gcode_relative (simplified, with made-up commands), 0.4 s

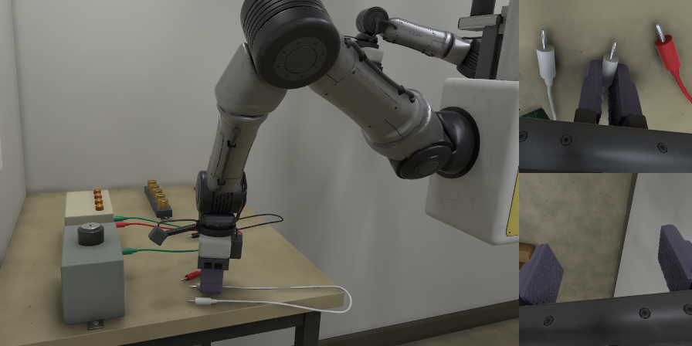R 504 59 357, 7 12 -99, 96 27 9, 94. L 122 577 13, 2 5 -100, 96 -29 0, 11. Base. Camera -586 781 405, 90 -36 -24, -36 -93 5

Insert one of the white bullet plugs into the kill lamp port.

T2 G91 G1 X2.8 Y1.3 Z32.8 A0.0 B0.0 C0.0 S0.4
